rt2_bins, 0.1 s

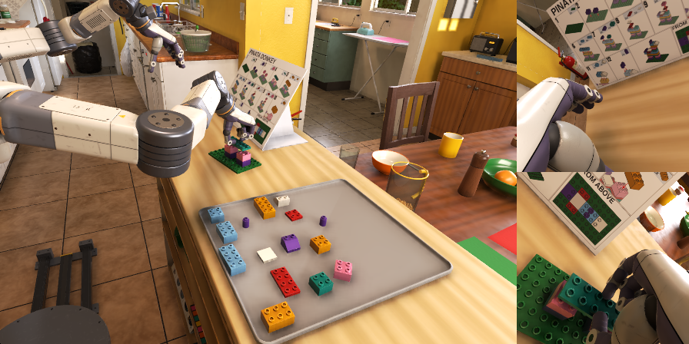R 661 -275 63, 0 0 -100, 99 -10 0, 7, tips 18 31 106, 18 63 108, 6 44 68, -10 41 60, -21 40 55. L 624 32 248, 0 0 -100, -100 0 0, 96, tips 15 12 123, 21 -106 124, 4 -106 125, -13 -107 122, -28 -104 102. Camera 29 -944 495, 64 59 -50, 69 -72 4

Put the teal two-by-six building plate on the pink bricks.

0 128 128 128 128 128 128 243 128 128 128 128 128 128 128 128 128 128 128 128 128 128 128 128 128 128 128 128 128 0 128 128 128 128 128 128 128 128 128 128 128 128 128 128 128
